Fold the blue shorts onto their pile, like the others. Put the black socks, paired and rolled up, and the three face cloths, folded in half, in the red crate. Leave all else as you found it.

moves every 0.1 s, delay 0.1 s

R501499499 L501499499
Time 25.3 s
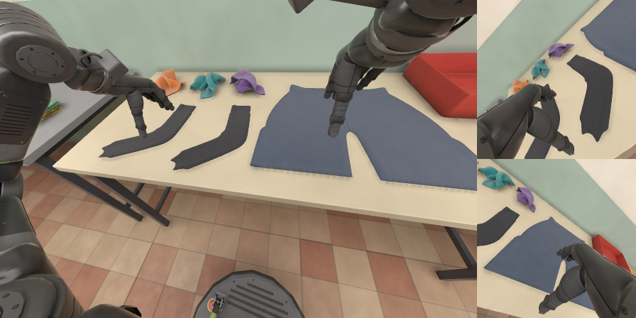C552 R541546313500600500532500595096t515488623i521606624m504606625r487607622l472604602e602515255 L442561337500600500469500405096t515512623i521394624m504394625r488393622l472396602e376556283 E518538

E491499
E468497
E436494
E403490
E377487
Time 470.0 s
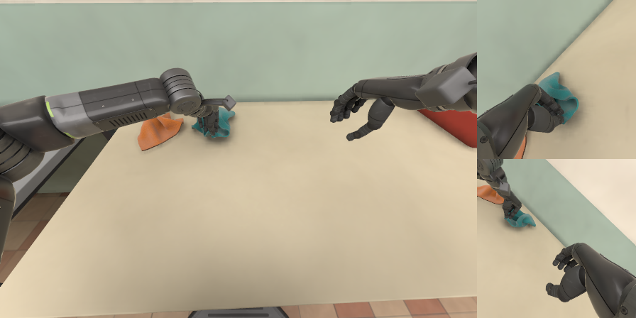C549 R559554321493598520470479593038t515520625i521573625m504573625r487574622l472576609e631538246 L479582359502600509480509402000t516462625i521448626m504448626r487453622l472451610e404538290 E500534

L499465486505501499500e492485492
L501463484505501499500e493484492
L501463483505501499500e493486492
L502460483505502499500e493485491
L502459483506502499500e495483491
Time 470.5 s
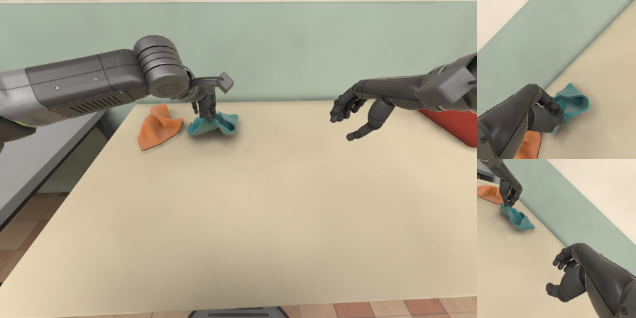C549 R559554321493598520470479593038t515520625i521573625m504573625r487574622l472576609e631538246 L479565352504598517479518404000t516461625i521448626m504448626r487453622l472451610e400529285 E500534

L502458485506502498500e496482491
L502458486505502498500
L501458487505502499500
L501459487505502499500
L501461489505503498500
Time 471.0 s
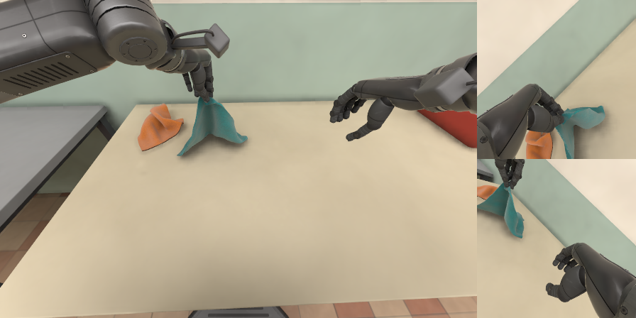C549 R559554321493598520470479593038t515520625i521573625m504573625r487574622l472576609e631538246 L481544346507596527476528407000t516461625i521448626m504448626r487453622l472451610e399521281 E500534

L500463490505503498500
L500464491505502499500
L501466491504502499500e502485493
L502469492504502499500
L501471493504502499500
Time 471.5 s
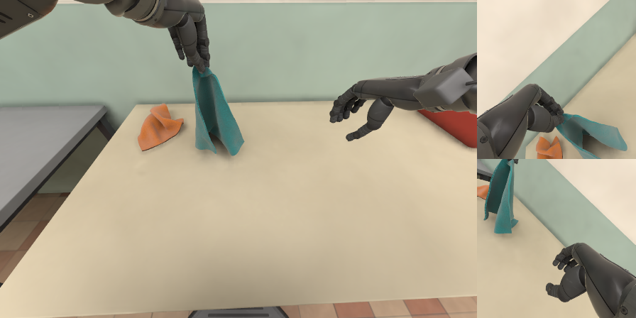C549 R559554321493598520470479593038t515520625i521573625m504573625r487574622l472576609e631538246 L482526341511593534473536411000t516461625i521448626m504448626r487453622l472451610e399515278 E500534

L500475494503502499500
L500479496502501499500
L500487497
L500495498501500500500
L499499499
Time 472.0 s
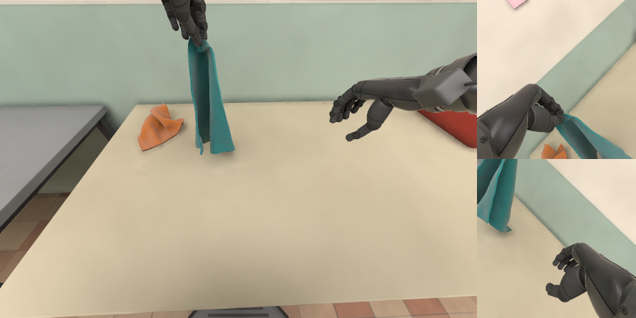C549 R559554321493598520470479593038t515520625i521573625m504573625r487574622l472576609e631538246 L482516340512592538471540413000t516461625i521448626m504448626r487453622l472451610e400512277 E500534

hold
hold
R499497498 L499497498
R499491498e499501503 L499491497e502504505
R499482497501500500500e498498505 L499482496501500500500e505504509
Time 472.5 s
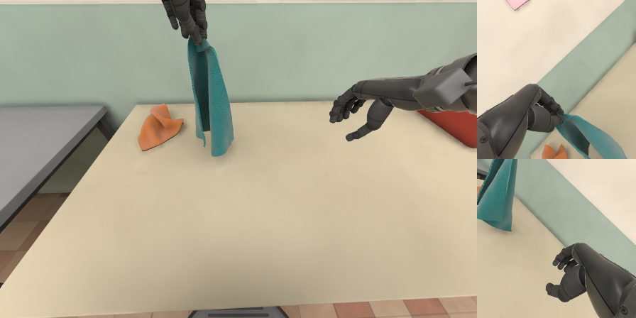C549 R559554321493598520470479593038t515520625i521573625m504573625r487574622l472576609e631539247 L482515340512592538471540413000t516461625i521448626m504448626r487453622l472451610e400513277 E500534

R500475497e496494505 L499475496e508500510
R500471497e495488505 L499470496501500500500e509494507
R499474498e496485502 L499474498e508491503
R499480500e496486501 L499480500e506491501
R499481501e496486500 L499481500e506490500
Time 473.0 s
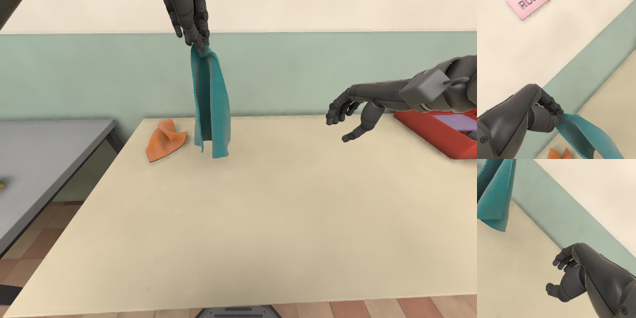C545 R559554329493598521470478593038t515520625i521573625m504573625r487574622l472576609e629547257 L482516347512591539471541413000t516461625i521448626m504448626r487453622l472451610e404524289 E500534

R499478500e496484500 L500478500e506487500
R499475499e495483501 L499476500e507487500
R499476499e495484501 L499477500e508488501
R499478500e495485501 L499479500e508489501
R499481501e495488501 L499482501e508492501
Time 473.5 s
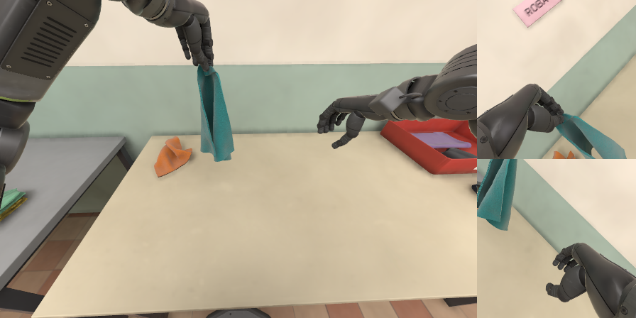C541 R559558338493598521470478593038t515520625i521573625m504573625r487574622l472576609e627554266 L482520356512591539471541413000t516461625i521448626m504448626r487453622l472451610e408533297 E500534

R499486501e495491501 L499486502499500499500e508495502
Re496498502 Le509503503
R499499500499500500500 L499499500
hold
L499498499
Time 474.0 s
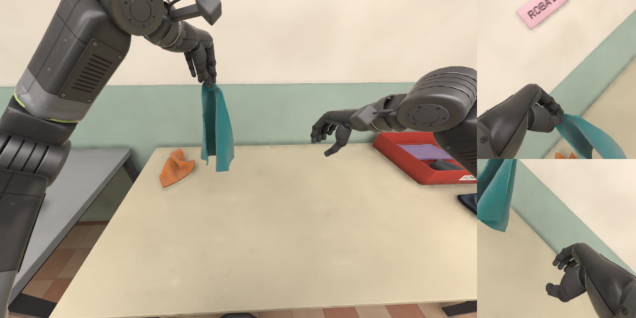C540 R559562342493598520470479593038t515520625i521573625m504573625r487574622l472576609e625559270 L483524360513592538471540413000t516461625i521448626m504448626r487453622l472451610e411540302 E500534

hold
hold
hold
hold
hold
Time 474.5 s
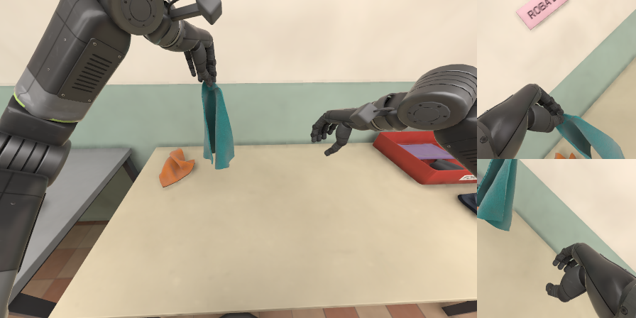C540 R559562342493598520470479593038t515520625i521573625m504573625r487574622l472576609e625559269 L483524360513592538471540413000t516461625i521448626m504448626r487453622l472451610e411540302 E500534

hold
hold
hold
hold
hold
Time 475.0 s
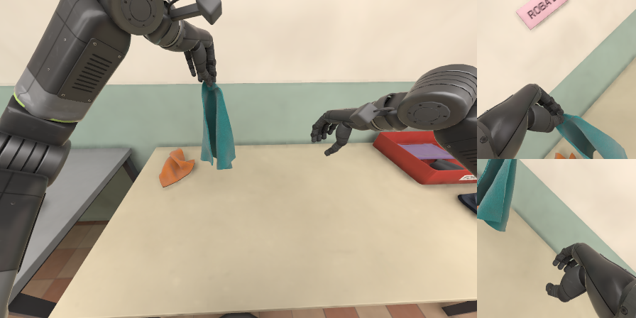C540 R559562342493598520470479593038t515520625i521573625m504573625r487574622l472576609e625559269 L483524360513592538471540413000t516461625i521448626m504448626r487453622l472451610e411540302 E500534

hold
hold
hold
hold
hold
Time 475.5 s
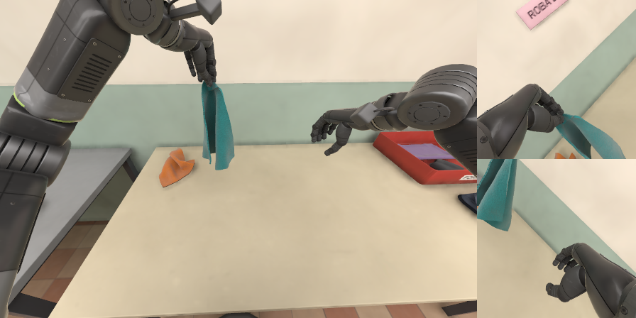C540 R559562342493598520470479593038t515520625i521573625m504573625r487574622l472576609e625559269 L483524360513592538471540413000t516461625i521448626m504448626r487453622l472451610e411540302 E500534

hold
hold
hold
hold
hold
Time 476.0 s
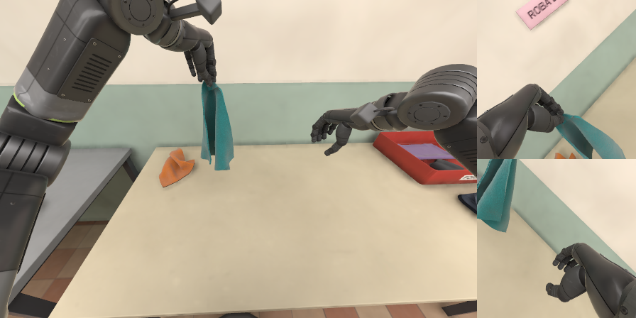C540 R559562342493598520470479593038t515520625i521573625m504573625r487574622l472576609e625559269 L483524360513592538471540413000t516461625i521448626m504448626r487453622l472451610e411540302 E500534

hold
hold
hold
hold
hold
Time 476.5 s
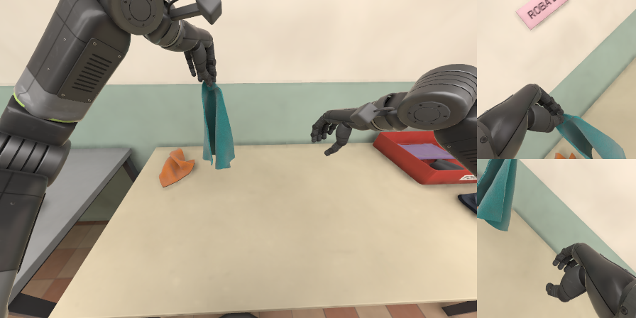C540 R559562342493598520470479593038t515520625i521573625m504573625r487574622l472576609e625559269 L483524360513592538471540413000t516461625i521448626m504448626r487453622l472451610e411540302 E500534

hold
hold
hold
hold
hold
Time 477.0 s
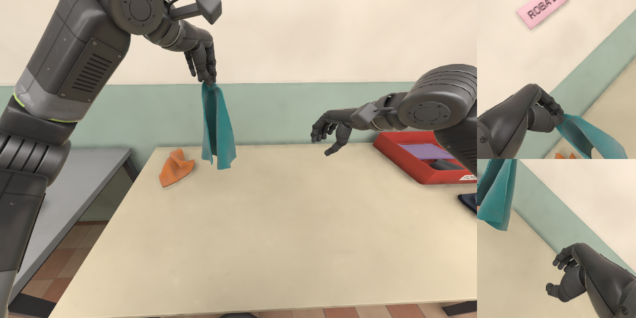C540 R559562342493598520470479593038t515520625i521573625m504573625r487574622l472576609e625559269 L483524360513592538471540413000t516461625i521448626m504448626r487453622l472451610e411540302 E500534

hold
hold
hold
hold
hold
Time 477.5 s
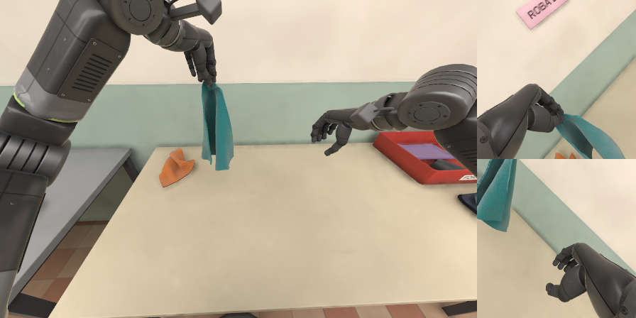C540 R559562342493598520470479593038t515520625i521573625m504573625r487574622l472576609e625559269 L483524360513592538471540413000t516461625i521448626m504448626r487453622l472451610e411540302 E500534

hold
hold
hold
hold
hold
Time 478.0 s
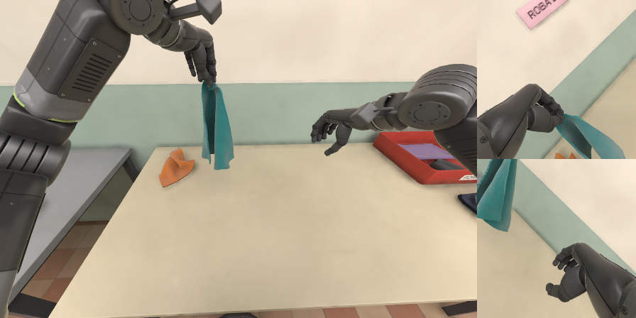C540 R559562342493598520470479593038t515520625i521573625m504573625r487574622l472576609e625559269 L483524360513592538471540413000t516461625i521448626m504448626r487453622l472451610e411540302 E500534

hold
hold
hold
hold
hold
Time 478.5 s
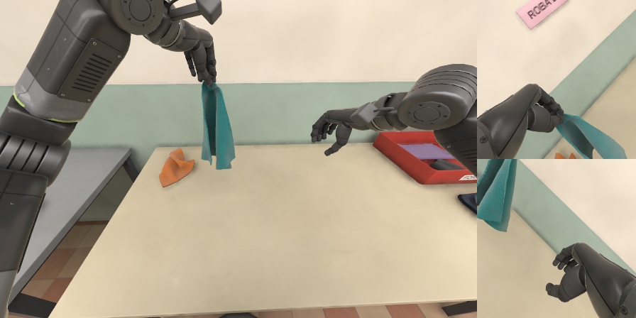C540 R559562342493598520470479593038t515520625i521573625m504573625r487574622l472576609e625559269 L483524360513592538471540413000t516461625i521448626m504448626r487453622l472451610e411540302 E500534

hold
hold
hold
hold
hold
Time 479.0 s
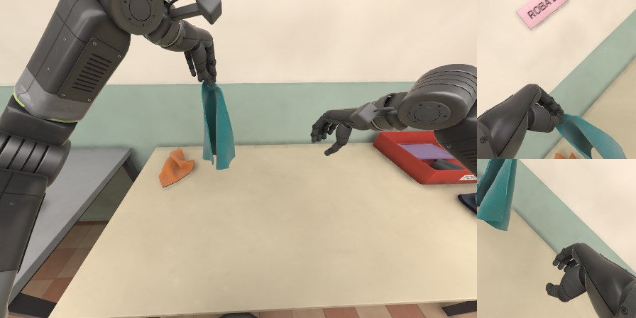C540 R559562342493598520470479593038t515520625i521573625m504573625r487574622l472576609e625559269 L483524360513592538471540413000t516461625i521448626m504448626r487453622l472451610e411540302 E500534

hold
hold
hold
hold
hold
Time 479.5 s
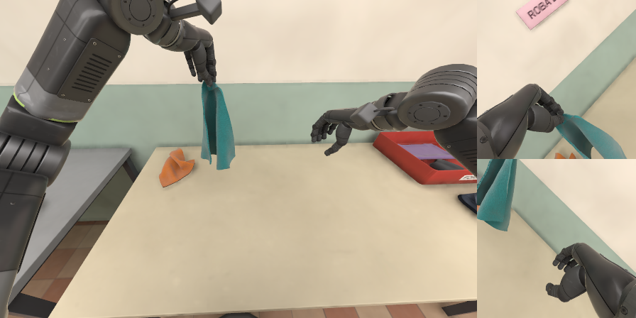C540 R559562342493598520470479593038t515520625i521573625m504573625r487574622l472576609e625559269 L483524360513592538471540413000t516461625i521448626m504448626r487453622l472451610e411540302 E500534

hold
hold
hold
hold
hold
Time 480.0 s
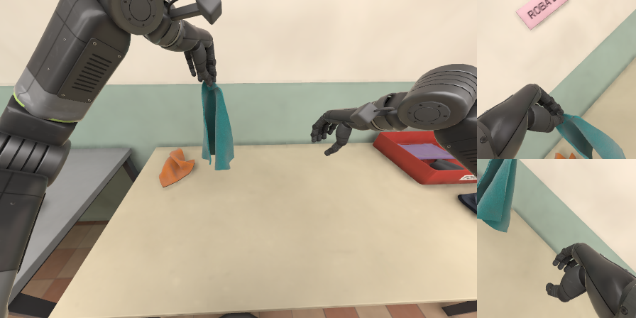C540 R559562342493598520470479593038t515520625i521573625m504573625r487574622l472576609e625559269 L483524360513592538471540413000t516461625i521448626m504448626r487453622l472451610e411540302 E500534

hold
hold
hold
hold
hold
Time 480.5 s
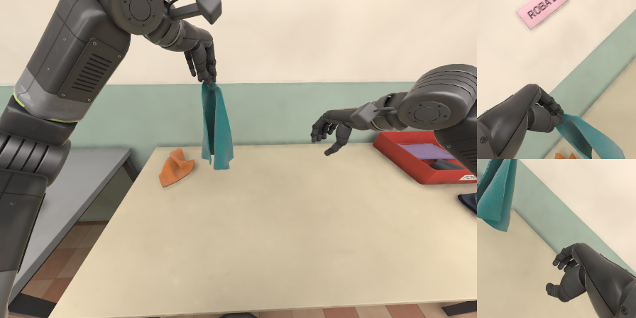C540 R559562342493598520470479593038t515520625i521573625m504573625r487574622l472576609e625559269 L483524360513592538471540413000t516461625i521448626m504448626r487453622l472451610e411540302 E500534

hold
hold
hold
hold
hold
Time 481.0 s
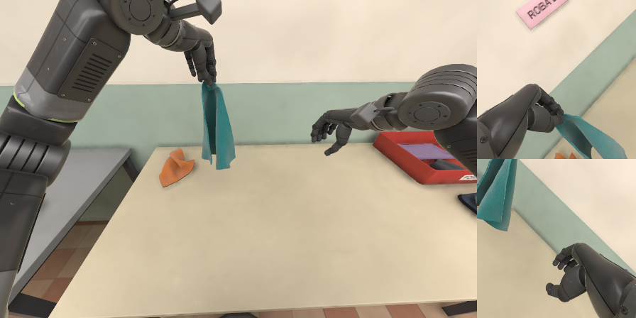C540 R559562342493598520470479593038t515520625i521573625m504573625r487574622l472576609e625559269 L483524360513592538471540413000t516461625i521448626m504448626r487453622l472451610e411540302 E500534

hold
hold
hold
hold
hold
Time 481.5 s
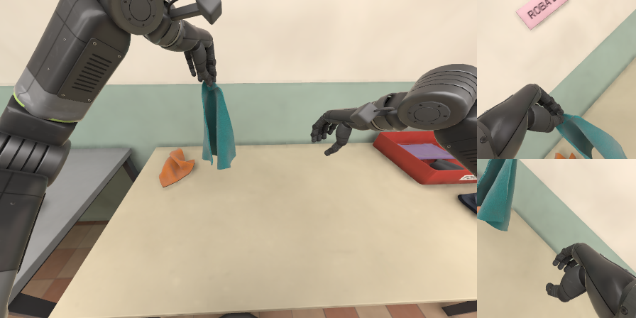C540 R559562342493598520470479593038t515520625i521573625m504573625r487574622l472576609e625559269 L483524360513592538471540413000t516461625i521448626m504448626r487453622l472451610e411540302 E500534

hold
hold
hold
hold
hold
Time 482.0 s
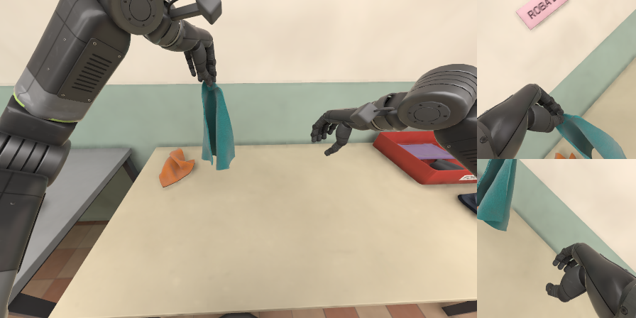C540 R559562342493598520470479593038t515520625i521573625m504573625r487574622l472576609e625559269 L483524360513592538471540413000t516461625i521448626m504448626r487453622l472451610e411540302 E500534

hold
hold
hold
hold
hold
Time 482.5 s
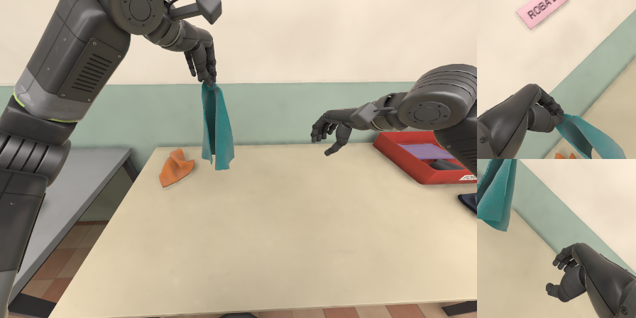C540 R559562342493598520470479593038t515520625i521573625m504573625r487574622l472576609e625559269 L483524360513592538471540413000t516461625i521448626m504448626r487453622l472451610e411540302 E500534

hold
hold
Re502497498
Re504487494
Re506480490
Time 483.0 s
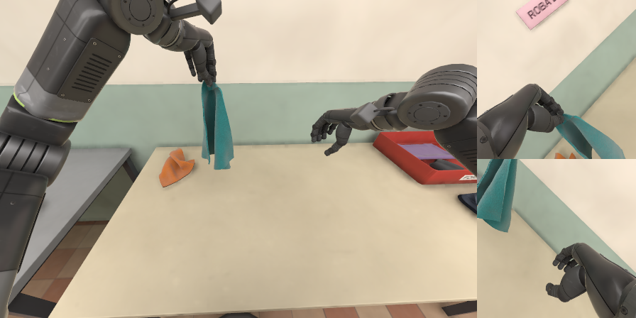C540 R559562341493598520470479593038t515520625i521573625m504573625r487574622l472576609e626557268 L483524360513592538471540413000t516461625i521448626m504448626r487453622l472451610e411539302 E500534

Re506480489
Re504482491
Re503482492
Re503481492
Re502482491 Le500499500
